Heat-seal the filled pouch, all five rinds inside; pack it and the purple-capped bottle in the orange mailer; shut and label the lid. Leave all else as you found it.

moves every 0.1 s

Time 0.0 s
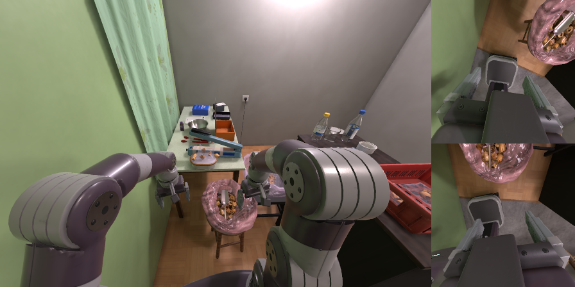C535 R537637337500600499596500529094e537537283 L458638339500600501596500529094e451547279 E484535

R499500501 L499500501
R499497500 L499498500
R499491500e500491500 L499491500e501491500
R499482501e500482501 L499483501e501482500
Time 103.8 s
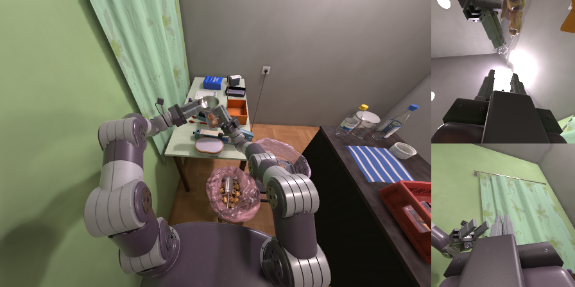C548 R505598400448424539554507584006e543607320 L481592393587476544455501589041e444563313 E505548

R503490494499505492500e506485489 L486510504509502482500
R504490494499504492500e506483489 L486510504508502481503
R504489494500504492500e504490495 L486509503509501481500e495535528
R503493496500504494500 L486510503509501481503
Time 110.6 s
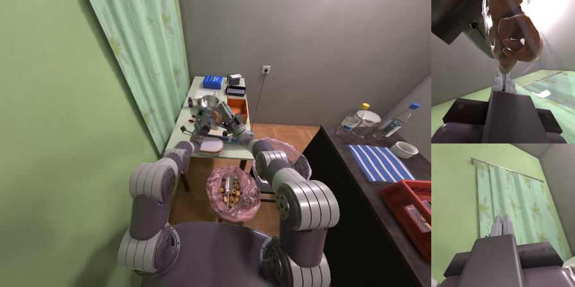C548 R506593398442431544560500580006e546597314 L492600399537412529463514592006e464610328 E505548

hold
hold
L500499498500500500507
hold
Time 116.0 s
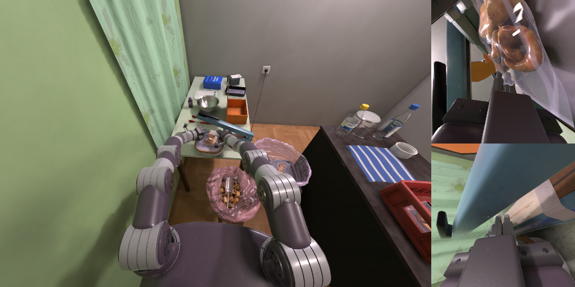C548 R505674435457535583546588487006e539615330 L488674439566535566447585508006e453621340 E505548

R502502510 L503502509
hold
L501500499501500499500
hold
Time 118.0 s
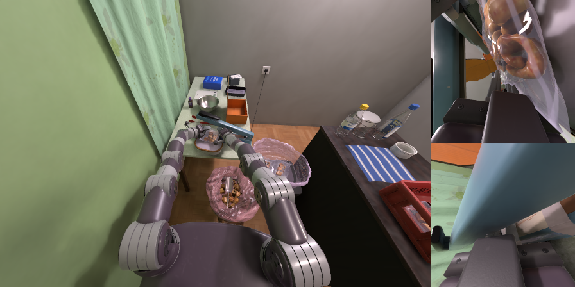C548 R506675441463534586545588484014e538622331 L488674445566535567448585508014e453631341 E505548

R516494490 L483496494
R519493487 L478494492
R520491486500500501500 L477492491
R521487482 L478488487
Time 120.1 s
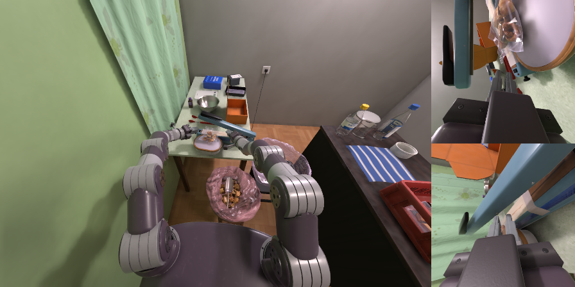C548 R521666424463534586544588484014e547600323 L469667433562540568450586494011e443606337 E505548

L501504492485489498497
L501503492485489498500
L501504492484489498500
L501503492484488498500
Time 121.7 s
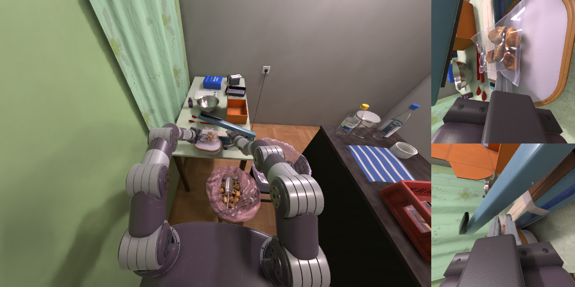C548 R521666424463534586544588484014e546600323 L478675426543567560468574441000e454593337 E505548

L510497497
L501491496
L490484494
L484480493
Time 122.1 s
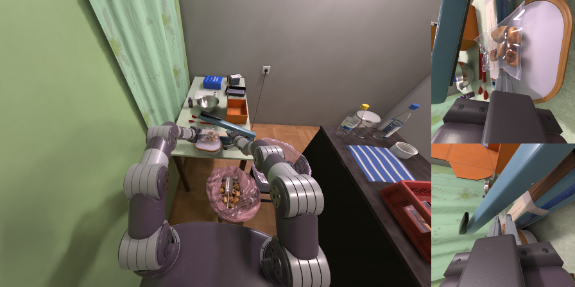C548 R520666424463534586544588484014e546600323 L477671424543567561468574441000e455589336 E505548

L484480494
L490487496
hold
hold
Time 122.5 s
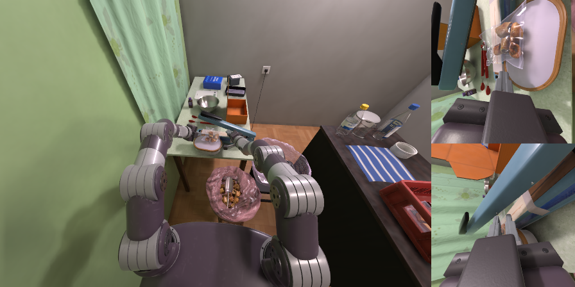C548 R521666424463534586544588484014e546600323 L474667423543567560468574441000e452585334 E505548

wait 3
L500500499
hold
L500500499
hold
hold
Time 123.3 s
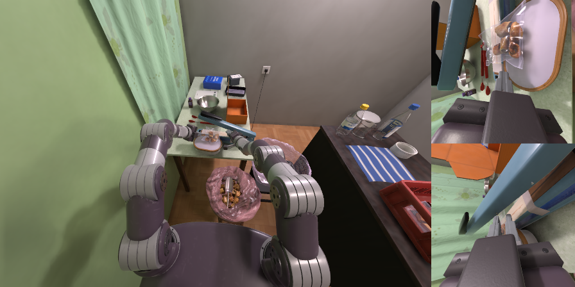C548 R521666424463534586544588484014e546600323 L474667423543567560468574441000e452585334 E505548

L504500507503506498500
L508502516507511496500
L509503520508513495500
L510502519508513495500
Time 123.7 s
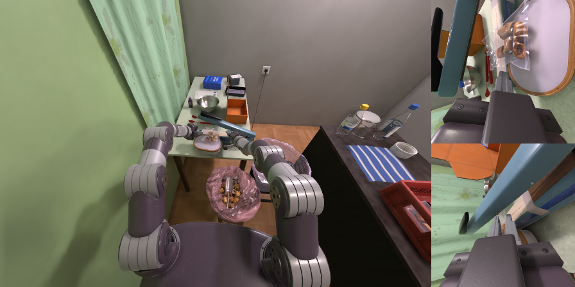C548 R521666424463534586544588484014e546600323 L476668429553561559464579450000e450594338 E505548

L510502516508512496500
L510503514507509497500
L509505511504505498500
L509506508
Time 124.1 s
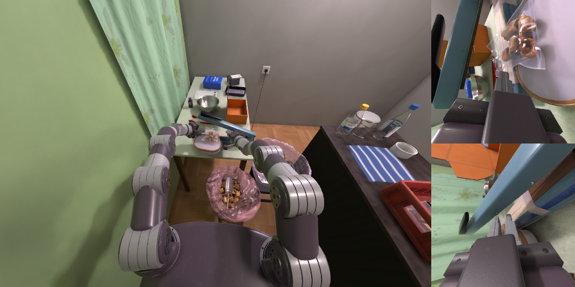C548 R521666424463534586544588484014e546600323 L480670435563554556462584462000e449607341 E505548

L509506507
L510505507
L510506507
L509506506
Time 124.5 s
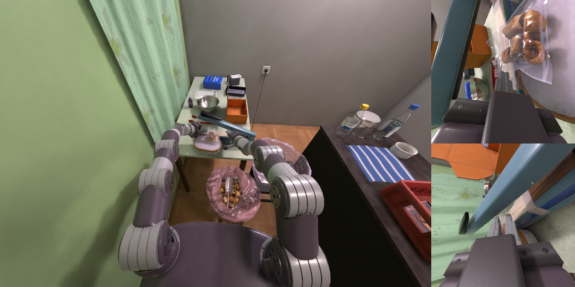C548 R521666424463534586544588484014e546600323 L484673439564554555462584462000e451615343 E505548

L507504501
L505500495
L503498492
L503498491
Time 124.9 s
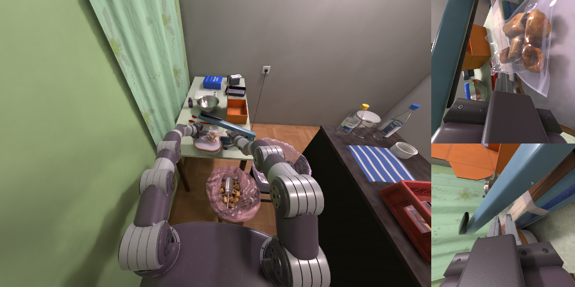C548 R521666424463534586544588484014e546600323 L486675438564553556462585462000e452615342 E505548

L503499492
L503499493
L502499495
hold
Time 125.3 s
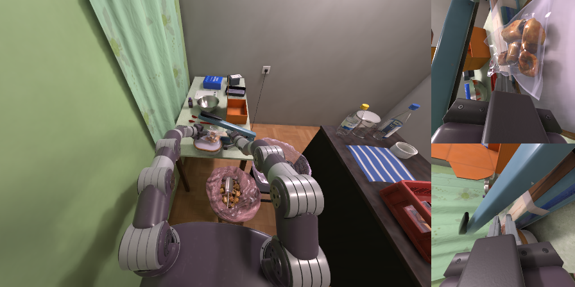C548 R521666424463534586544588484014e546600323 L487675436563553556462585462000e453612342 E505548

hold
hold
L500499495
L499499492
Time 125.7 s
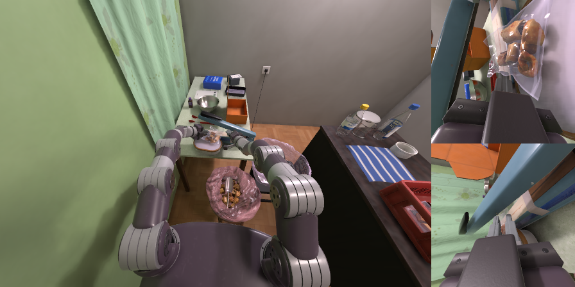C548 R521666424463534586544588484014e546600323 L487675436564553556462585462000e453611342 E505548

L498499491
L499499491
hold
L500499497
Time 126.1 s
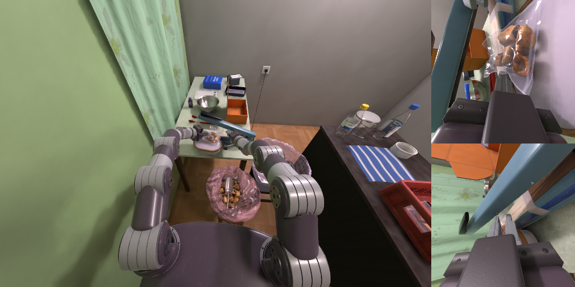C548 R521666424463534586544588484014e546600323 L486675433564553556462585463000e453608341 E505548

hold
hold
L500498495
L499499492
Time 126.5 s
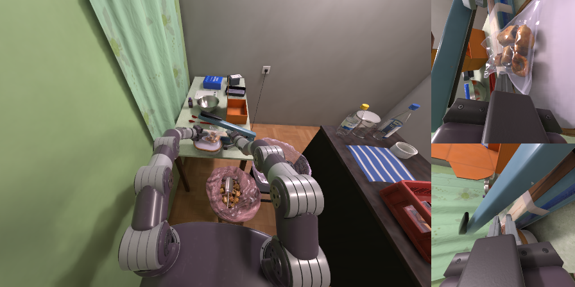C548 R521666424463534586544588484014e546600323 L486675432564553556462585462000e452608341 E505548

L499499490
L499499490
hold
L500499497
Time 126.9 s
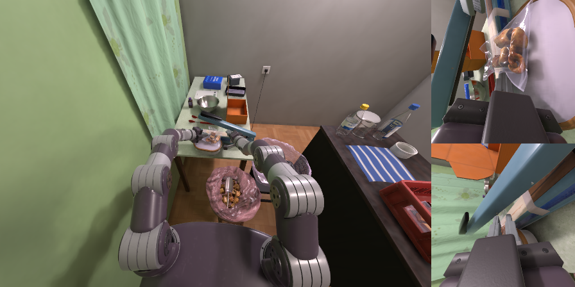C548 R521666424463534586544588484014e546600323 L486675429564553556462585463000e452605340 E505548

hold
L500499498
hold
R498496490502498495500 L495494498
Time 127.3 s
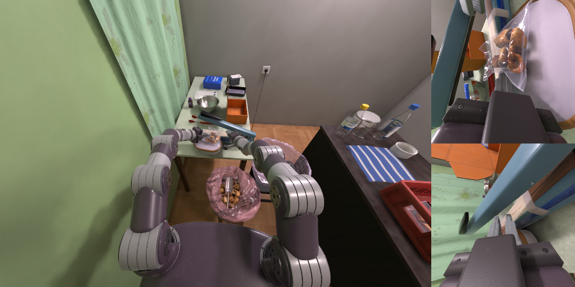C548 R521666424463534586544588484014e546600323 L486675429564553556462585462000e452605340 E505548

R496494478504496489500 L487487497
R491493471504494482500 L484482495501496499500
R486496471503492476500 L486481493503491497500
R482498474502491472500e488486481 L491480492504485496500
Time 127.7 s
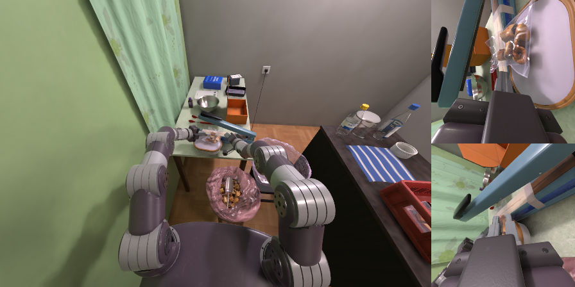C548 R517664415464538585564576493014e544593316 L480669428561551561466586462000e450598337 E505548

R481500476501491471500 L495481492505479495500
R481501477500491471500 L497481491506476494500
R481501479500492472500 L497481490507475493500
R480504482501493474500 L496481490507475493500
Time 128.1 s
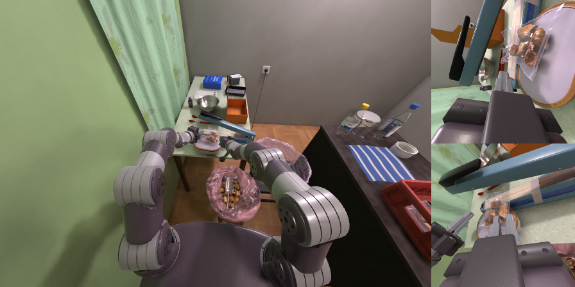C548 R510664406472550582590544503014e538588309 L478660425542540581486592462000e455588328 E505548

R479507485501493476500 L495481489506475494500
R480511489501494480500 L497479491505477494500
R481513492501496483500 L500477495503480494500
R481514495501497484500 L507473502499486495500
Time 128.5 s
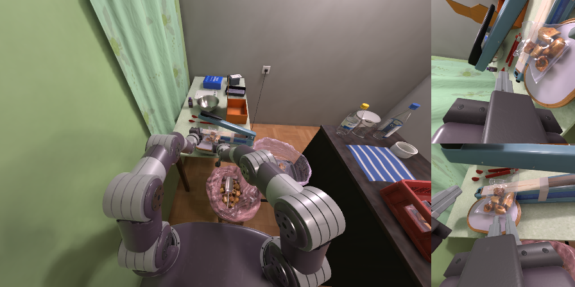C548 R501668401481556581598516512014e531588308 L476652421517531593506594467000e462584320 E505548

R481515496501496484500 L515468509495493495500
R487511496501497489500 L522464515493498495500
L525461518491502495500
L524464519490503496500
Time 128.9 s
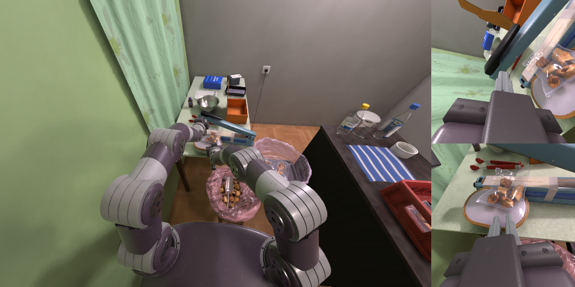C548 R495673399487557581599500516014e524589310 L484639427515539591515590459000e467576318 E505548

R501498500500500500500 L520470521491502498500
L513486524494500499500
L504501526
L500507518
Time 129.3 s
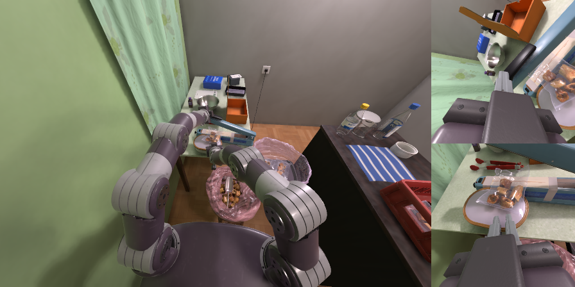C548 R495673400487558581599500516014e524589311 L489632437516547586516585450000e468577324 E505548

L499504507
Le499507501
Le499506499
Le500507499
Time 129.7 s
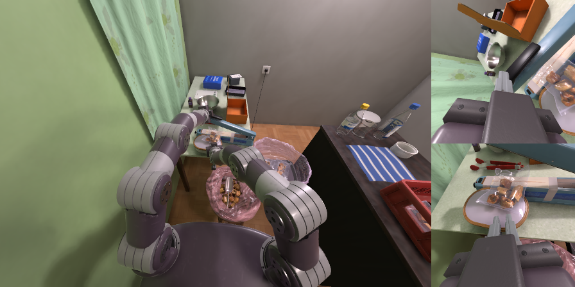C548 R495673400487557581599500516014e524589310 L489634439516547587516585451000e469578326 E505548

L500499500
Le500506499
R501500500 Le500507499
L500499498500500500500
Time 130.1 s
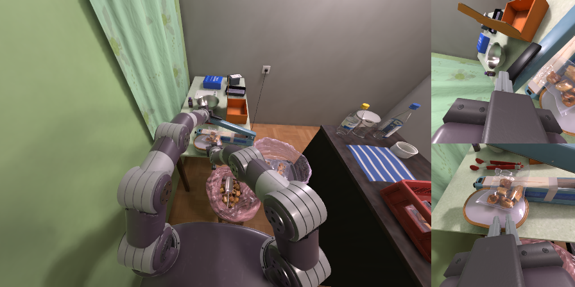C548 R495673400487557581599500516014e524589310 L489634439516547587516585451000e468578326 E505548

Le500507498
Le500507498
L501499499
L500501500
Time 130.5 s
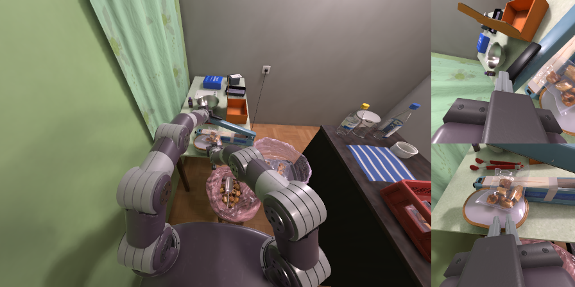C548 R495673400487557581599500516014e524590311 L489634439516547587516585451000e468579326 E505548

R500499501 L497509503500499500500
R500500504 L494517506500498500500
R500501505 L490526505
R500501506 L488532505499498500500
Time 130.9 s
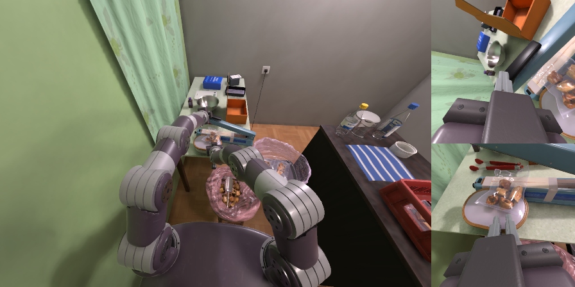C548 R495674402487557581599500516014e524591313 L487638441515546587517586452000e468583329 E505548

R499500507 L488533504499498500500
R499500506 L489533502499498500500
R499501505 L490530501
R499500505 L492528501
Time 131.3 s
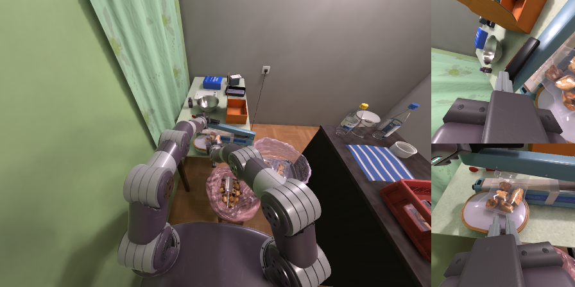C548 R495674405487557581599500516014e524592314 L484648442514546588518586453000e467589331 E505548

L493526502498499500500
L494525500
L495521500
L496520500498499501500
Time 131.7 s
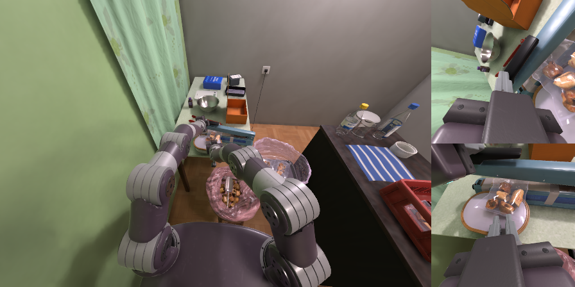C548 R495674405487557581599500516014e524592315 L482653443514545588519586453000e466593332 E505548

L496520500
L496520500497499500500
hold
hold
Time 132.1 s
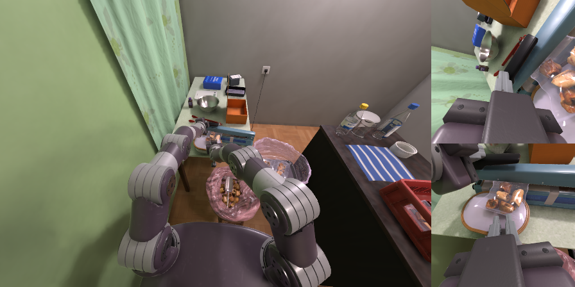C548 R495674405487557581599500516014e524592315 L482656443513545588519586453000e466596333 E505548

hold
hold
hold
R499501501
hold
